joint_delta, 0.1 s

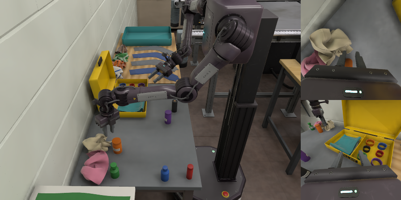R joints 46 72 -122 113 44 -4 54, 394 -200 123, 76 50 -42, 55 -84 0, 50. L joints 31 -1 0 57 11 -85 -57, 616 225 72, 5 0 -100, -73 -69 -4, 28. Torso joints 859. Base. Camera 394 1106 905, 1 -81 -59, -100 0 -2

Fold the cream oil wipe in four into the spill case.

L511501502466496516502500 B500500500
